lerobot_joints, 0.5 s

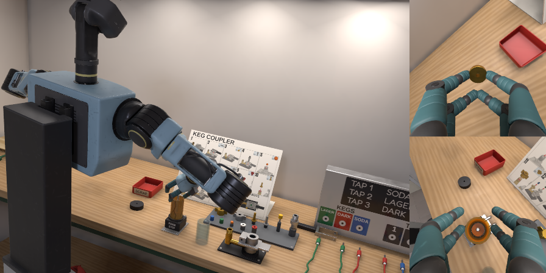R joints 31 55 -61 114 -109 46 -119, 412 -81 1000, 18 62 -76, 96 -27 0, 46, tips 19 -31 131, 19 32 131, -19 31 131, -19 -32 131. L joints 49 79 -80 125 29 -58 133, 462 329 1025, 56 12 -82, -29 -90 -33, 23, tips 19 19 130, 19 -19 130, -19 -6 126, -19 5 126. Torso joints 882. Base. Camera -719 -968 1730, 78 54 -33, 60 -79 11
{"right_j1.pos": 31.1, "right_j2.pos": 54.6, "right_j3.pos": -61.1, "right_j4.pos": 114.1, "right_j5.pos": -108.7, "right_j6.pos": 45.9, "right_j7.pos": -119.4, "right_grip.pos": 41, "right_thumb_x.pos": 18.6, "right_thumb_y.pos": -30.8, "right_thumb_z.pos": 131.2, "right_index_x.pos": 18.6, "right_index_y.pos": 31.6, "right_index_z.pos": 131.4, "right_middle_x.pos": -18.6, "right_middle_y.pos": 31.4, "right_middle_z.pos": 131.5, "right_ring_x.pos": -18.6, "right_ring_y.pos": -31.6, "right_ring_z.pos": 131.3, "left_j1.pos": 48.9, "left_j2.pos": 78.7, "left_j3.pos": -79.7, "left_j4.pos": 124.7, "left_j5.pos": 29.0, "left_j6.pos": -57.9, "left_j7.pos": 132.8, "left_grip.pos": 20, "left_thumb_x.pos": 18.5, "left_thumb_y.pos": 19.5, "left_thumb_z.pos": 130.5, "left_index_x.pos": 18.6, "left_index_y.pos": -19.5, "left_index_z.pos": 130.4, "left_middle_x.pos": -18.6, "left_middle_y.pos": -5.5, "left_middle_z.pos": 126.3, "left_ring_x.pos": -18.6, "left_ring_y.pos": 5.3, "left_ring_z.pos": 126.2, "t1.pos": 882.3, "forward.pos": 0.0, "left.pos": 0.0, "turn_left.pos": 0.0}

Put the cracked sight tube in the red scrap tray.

{"right_j1.pos": 30.6, "right_j2.pos": 54.1, "right_j3.pos": -61.5, "right_j4.pos": 112.9, "right_j5.pos": -109.1, "right_j6.pos": 45.1, "right_j7.pos": -120.1, "right_grip.pos": 9, "right_thumb_x.pos": 18.6, "right_thumb_y.pos": -16.6, "right_thumb_z.pos": 128.4, "right_index_x.pos": 18.6, "right_index_y.pos": 10.0, "right_index_z.pos": 126.2, "right_middle_x.pos": -18.6, "right_middle_y.pos": 9.4, "right_middle_z.pos": 125.4, "right_ring_x.pos": -18.6, "right_ring_y.pos": -9.5, "right_ring_z.pos": 125.2, "left_j1.pos": 48.9, "left_j2.pos": 78.7, "left_j3.pos": -79.7, "left_j4.pos": 124.7, "left_j5.pos": 29.0, "left_j6.pos": -57.9, "left_j7.pos": 132.8, "left_grip.pos": 6, "left_thumb_x.pos": 18.5, "left_thumb_y.pos": 1.4, "left_thumb_z.pos": 123.5, "left_index_x.pos": 18.6, "left_index_y.pos": 9.5, "left_index_z.pos": 116.4, "left_middle_x.pos": -18.6, "left_middle_y.pos": 6.7, "left_middle_z.pos": 119.1, "left_ring_x.pos": -18.6, "left_ring_y.pos": -7.6, "left_ring_z.pos": 118.4, "t1.pos": 882.3, "forward.pos": -0.2, "left.pos": 0.0, "turn_left.pos": 0.0}
